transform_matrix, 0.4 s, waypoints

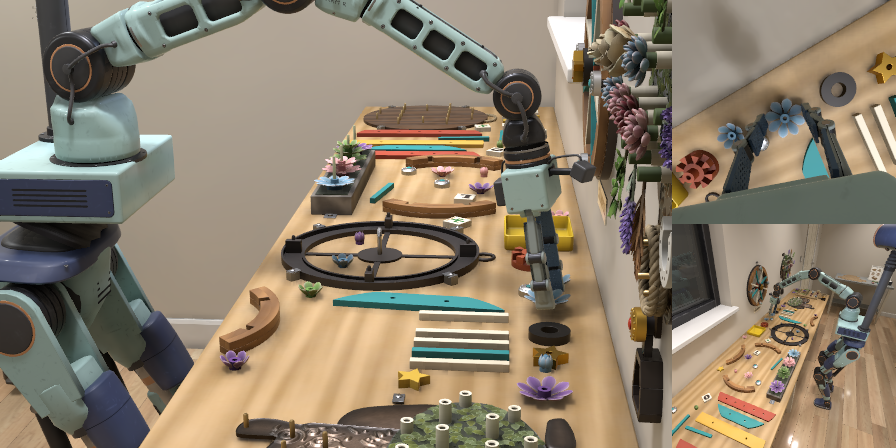R 725 -90 838, 18 -5 -98, -23 -97 0, 61. Base. Camera 650 -1540 1368, -15 95 -29, 99 15 -3
matrix: 0.955 -0.234 0.183 0.725 -0.229 -0.972 -0.046 -0.090 0.188 0.002 -0.982 0.838; gripper: 0.061
base: 0.000 0.000 0.000

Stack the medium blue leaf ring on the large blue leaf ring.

matrix: 0.955 -0.234 0.182 0.664 -0.230 -0.972 -0.046 -0.064 0.187 0.002 -0.982 0.903; gripper: 0.059
